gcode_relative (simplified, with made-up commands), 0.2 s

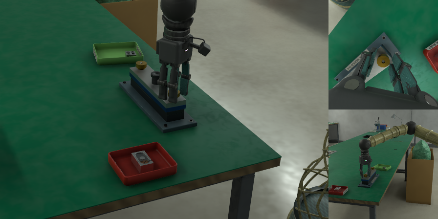R 766 90 92, 0 0 -100, 69 72 0, 43. Base. Camera 1086 1313 716, -21 -86 -47, -98 21 4

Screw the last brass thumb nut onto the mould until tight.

G91 G1 X-0.2 Y-0.2 Z0.2 A0.0 B0.0 C22.6 S42.6
